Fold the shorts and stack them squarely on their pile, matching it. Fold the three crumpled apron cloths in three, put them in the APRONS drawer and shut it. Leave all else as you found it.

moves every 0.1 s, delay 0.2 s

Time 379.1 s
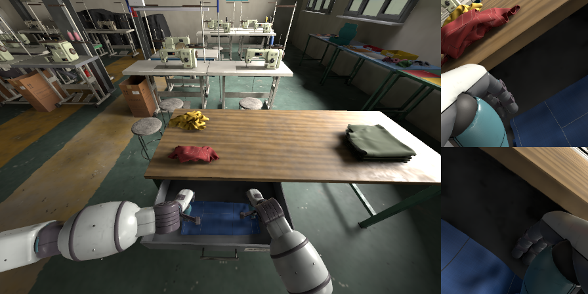C545 R540696335500600500500500600083t522506653i530609655m506609655e586654204 L461681325500600500496500400071t522488654i530397654m506397654e352600265 E500545

R500477500t499503500 L496477500
R500471499502499500500t500498500 L495475500501502500500
R500478499502499500500t500496500 L495483500
R500491500
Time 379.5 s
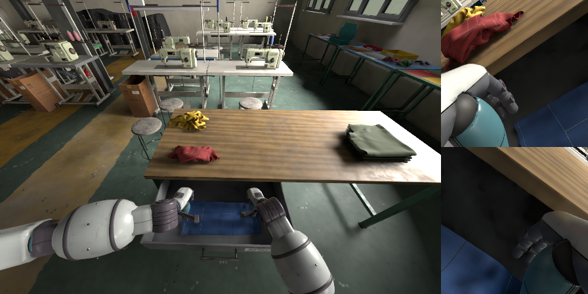C545 R540691334500600501500499600077t521511654i530609655m506609655e586653203 L460675325500600500496500400070t522488654i530397654m506397654e350597264 E500545

hold
hold
R499481500503498500500t500498500m500499500 L496490506501502500500i500502500m500501500
R498462499505497500500t500502500i500497500m500495500 L492479511501505500500t500497499i500505500m500505500e490480502
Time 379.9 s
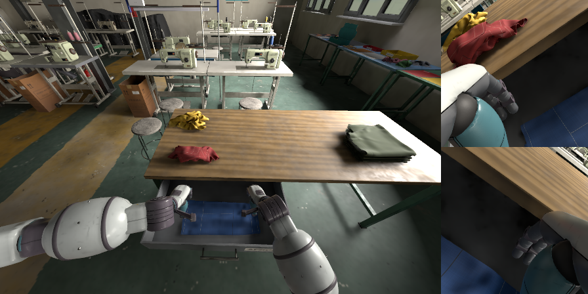C545 R540686335500600503499497600081t521508654i530609655m506609655e587653204 L459670325500600501494501400070t522488654i530397654m506397654e349595264 E500545

R496452499506496500500t500506500i500493500m500492500 L488474517502506500500t500493499i500508500m500508500
R495457499506496500500t500509500i500490500m500490500 L488479519502506500500t500490500i500510500m500510500
R494461501507496500500t500508500i500490500m500489500 L486481522502507500500t500489500i500511500m500511500
R493466503507495501500t500508500i500490500m500489500 L484481523501508500500t500490500i500505500m500505500
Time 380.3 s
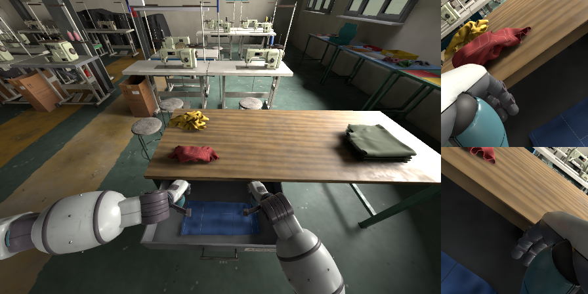C545 R539673335500600509496491600076t521509654i530606655m506604655e589653205 L456664329500600503489503401063t522485653i530401654m506401654e345588264 E500545

R487469506509493502500t500508500i500489500m500495500 L479481525501510500500t500497500i500504500m500505500
R481472510511491503500t500509500i500494500m500495500 L476481526500512499500t500498500i500502500
R473474515512490503500t500499499m500499499 L472482528500513499500t500501500i500501500m500501500
R468477519512490503500t500508498i500492498m500494499e500501517 L469483530500512499500t500494499i500504499m500502499
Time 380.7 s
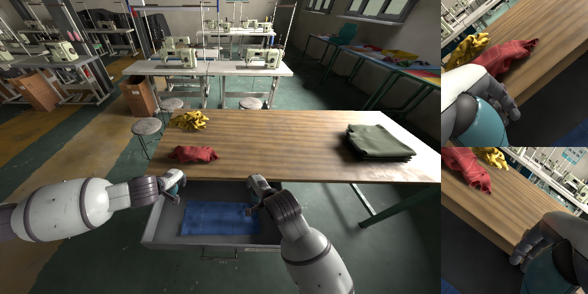C545 R535658336498598520489480597052t521519654i530592655m506592655e592652207 L450656339500600505478505403042t522473653i530411654m506411654e341579262 E500545

R464481522513491503500t500501500i500498500m500498500e495502519 L467486532500512500500t500499500i500501500m500501500
R462485523513491503500t500504500e493503518 L467488532499513500500t500498500
R463491523513490504500t500505500i500499500m500499500e493503516 L470493531499513500500t500493499i500504500m500502500
R466496523512490505500t500502500i500501500m500501500e497501514 L472496530499513499500t499500500i500499500m500499500
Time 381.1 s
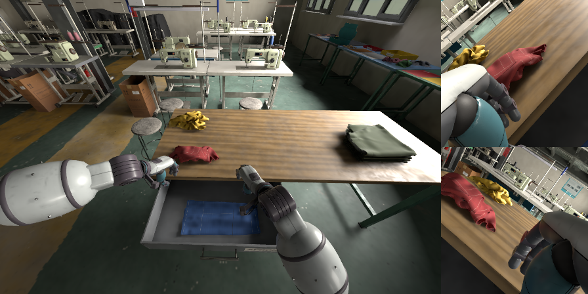C545 R523648344491593536477463590040t522526653i530585654m506587654e592652214 L438649351501600505461505408036t522471653i530414654m506413654e336568259 E500545

R467501522512490506500 L475499529500513499500
R468502523513490507500m500501500 L476498529500513500500t500504501
R467504523513489507500i500501500 L478501528500514500500
R467504524512489507500 L478499528500514500500e505496515
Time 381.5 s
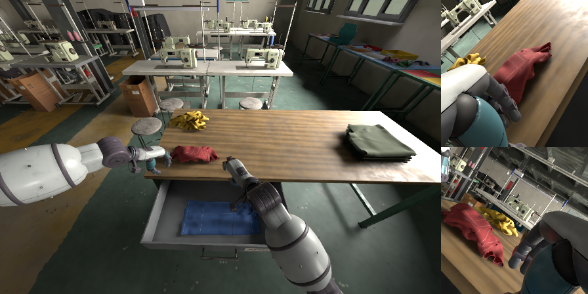C545 R508645354480585549467447578039t522528653i530587655m506588654e589653220 L426647364502600504444505417036t521470653i530414654m506413654e335562260 E500545

R470504523511490507500 L481500526500512500500
R474505521510492506500 L484499522500511500500
R479505516508494505500 L488500516499509500500
R484503512506495504500 L491499512500506500500
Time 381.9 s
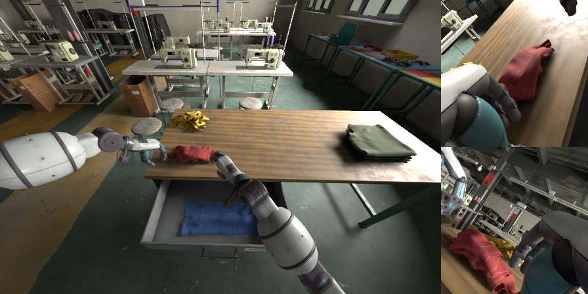C545 R494645364466573559462432563040t521528653i530588655m506588654e590653229 L417646376503600504430505429039t521472653i530413654m506412654e337561266 E500545

R491502506 L496500506500503500500
L498501502
L500500500
hold
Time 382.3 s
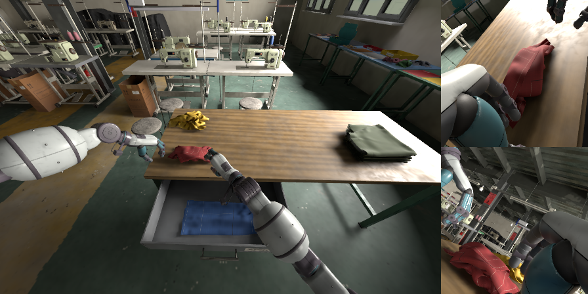C545 R487646370458566562462425554040t521528653i530588655m506588654e590652235 L414647381504600503423505436039t522472653i530413654m506412654e339563269 E500545

hold
hold
L500501506500502500500t500497500i500502500m500503500
L501502512500504500500t500496499i500501500m500501500
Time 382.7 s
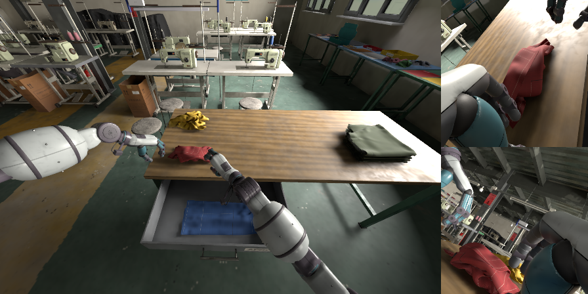C545 R486646370458566562462425554040t521528653i530588655m506588654e590652236 L413647381503600503423505436039t522472653i530412654m506412654e339563269 E500545

L503504517499506501500t501488498i500506499m500503499
L504506520499508501500t500499500i500501500m500502500
L505507522499510501500t500498500i500502500
L506509522499510501500t500492498i500506499m500504499
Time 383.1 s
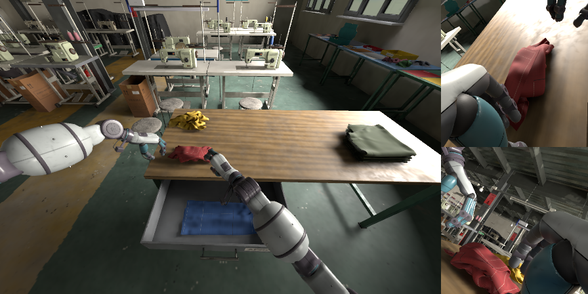C545 R486646370458566562462425554040t521528653i530588655m506588654e590652236 L414648387503600502418504442027t522464652i530417654m506415654e343566276 E500545

L508510519499510502500t499503500i500500501m500500501e519508527
L509512516499510502500i500498501m500499501e519507525
L509513512499510502500m500498501
L510514509500510501500t500503501
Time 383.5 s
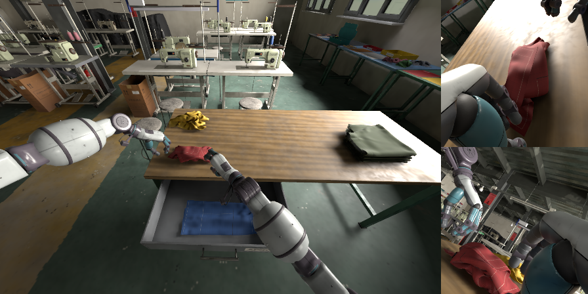C545 R486646370458566562462425554040t521528653i530588655m506588654e590652236 L417652394502600501412502453025t522463652i530418654m506417654e349569284 E500545

L512516506500510501500
L514516505500509500500
L515514505500506500500
L515510505
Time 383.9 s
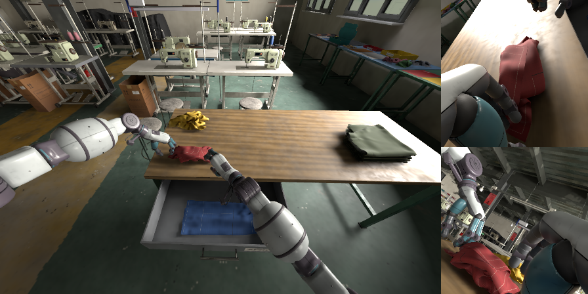C545 R486646370458566562462425554040t521528653i530588655m506588654e590652236 L421658398501600500406501467032t521468653i530416655m506416655e356574292 E500545

L513505504
L510502503
L505501502
hold
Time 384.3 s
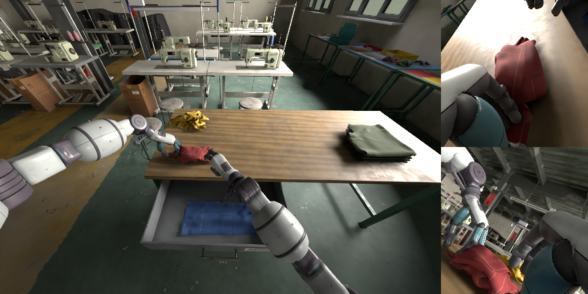C545 R486646370458566562462425554040t521528653i530588655m506588654e590652236 L427662399501600500405501470032t521468653i530416655m506416655e361577296 E500545

hold
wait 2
L501502500
L501503500
L500504500
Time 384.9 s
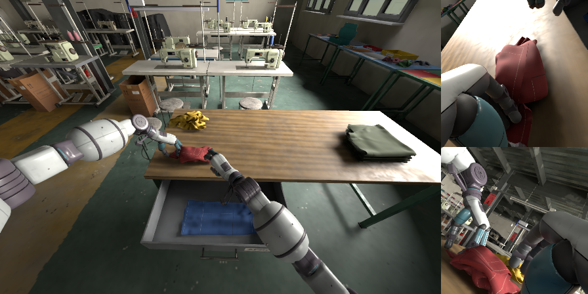C545 R486646370458566562462425554040t521528653i530588655m506588654e590652236 L428662400501600500405501470032t521468653i530416655m506416655e362577296 E500545

L500504500
L500504500
hold
L499504500
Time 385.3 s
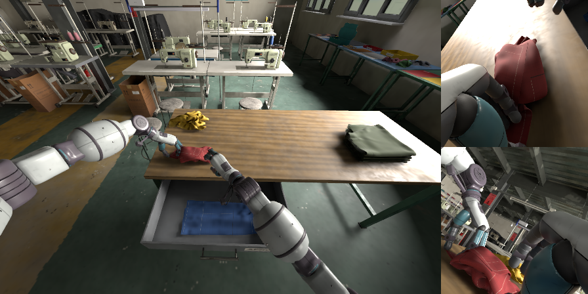C545 R486646370458566562462425554040t521528653i530588655m506588654e590652236 L428663400501600500405501470032t521468653i530416655m506416655e362578297 E500545

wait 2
Lt500497500i500503500m500503500
Lt500494500i500505500m500505500
Lm500505500
Lt500495500i500505500m500505500
Lt500496500i500505500m500505500
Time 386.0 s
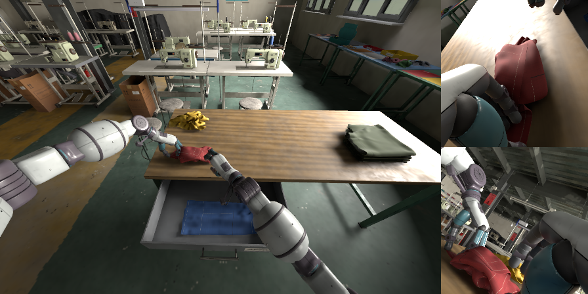C545 R486647370458566562462425554040t521528653i530588655m506588654e590652236 L428663400501600500405502470027t521466653i530418655m506418655e362578297 E500545

Lt500496500i500506500m500505500
Lt500496500i500506500m500506500
Lt500496500i500506500m500506500
Lt500495500i500507500m500506500
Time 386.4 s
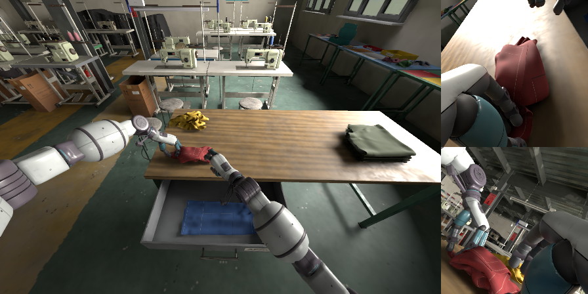C545 R486646370458566562462425554040t521528653i530588655m506588654e590652236 L428663400502600500405502470016t521460653i530423655m506425655e362578297 E500545

Lt500495500i500507500m500506500
Lt500495500i500502499m500506500
Lt500495500m500506500
Lt500495499m500506499
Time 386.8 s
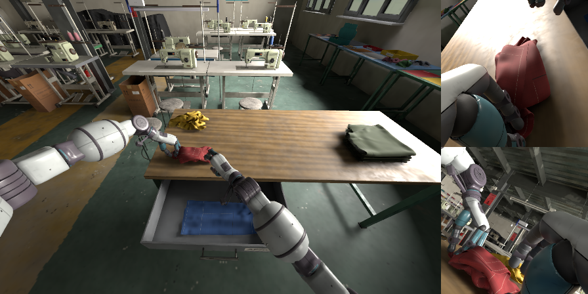C545 R486646370458566562462425554040t521528653i530588655m506588654e590652236 L428663400501600500405501470004t521455653i530429656m506432655e362578297 E500545

Lt500495500
Lt500495500
Lm500501500
Lt501496498i500502499
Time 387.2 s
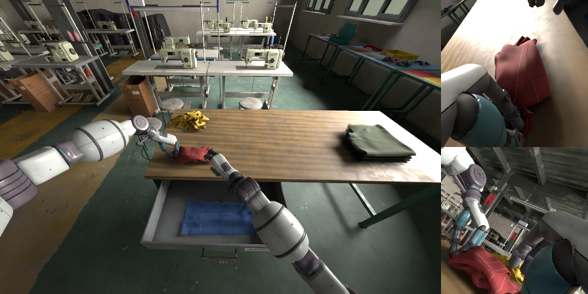C545 R486646370458566562462425554040t521528653i530588655m506588654e590652236 L428663400501600500405501470000t521450653i530429654m506439654e362578297 E500545

Lt502482493i499512496m501507497
Lt504470486i499520492m501511494
Lt504467483i499522490m501512493
L500503499
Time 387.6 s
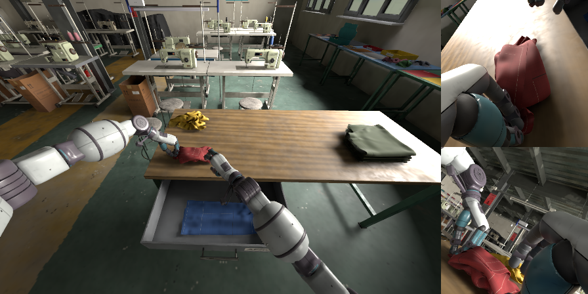C545 R486646370458566562462425554040t521528653i530588655m506588654e590652236 L428663400501600500405501470000t522445652i530431654m506440654e362578297 E500545

Lm501509495
L500504500
hold
hold
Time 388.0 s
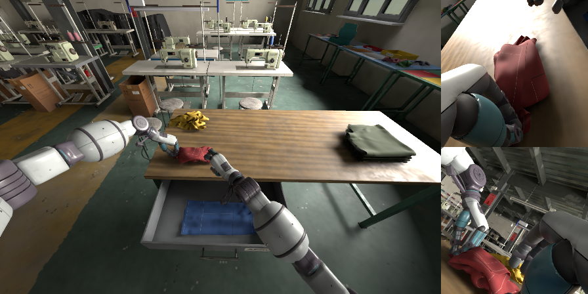C545 R486646370458566562462425554040t521528653i530588655m506588654e590652236 L428663400501600500405501470000t522443652i526431654m508443653e362578297 E500545

L500505500
hold
hold
L500504499
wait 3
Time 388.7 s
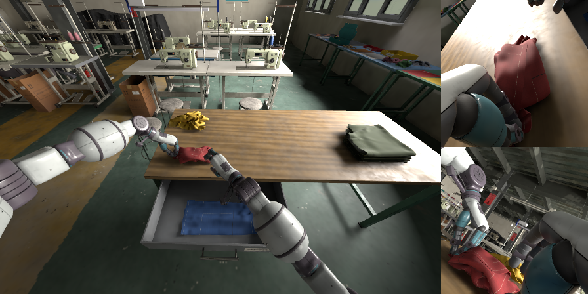C545 R486646370458566562462425554040t521528653i530588655m506588654e590652236 L428663400501600500405501470000t523444652i527431654m509443653e362578297 E500545

hold
hold
L500505500
hold
hold
L500504500
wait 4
L496498499
L491494497
L486485496500498500500
L484477495501496499500
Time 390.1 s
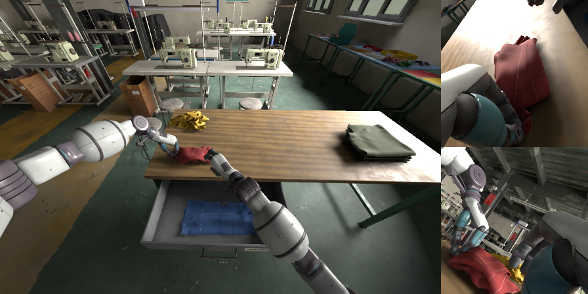C545 R486646370458566562462425554040t521528653i530588655m506588654e590652236 L428663400501600500405501470000t523444652i527431654m509443653e362578296 E500545

L484470495502491497500
L487470495502488495500
L491477496502490495500e482488482
L495484498501493496500
